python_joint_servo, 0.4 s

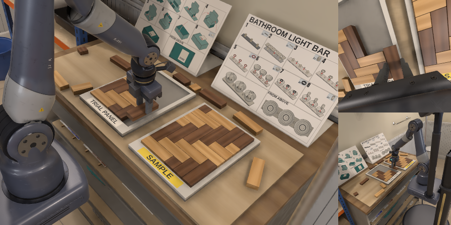R joints 3 23 110 10 41 -9, 431 4 81, 14 10 -98, -2 -99 -11, 34. Torso joints 526. Base. Camera -104 -591 741, 56 51 -65, 72 -69 8
arm.servo_j([0.060, 0.393, 1.914, 0.176, 0.707, -0.162])
arm.gripper.move(0.034)
torso.move(0.526)
base.move(0.000, 0.000, 0.000)

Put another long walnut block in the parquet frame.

arm.servo_j([0.029, 0.384, 1.941, 0.179, 0.687, -0.136])
arm.gripper.move(0.000)
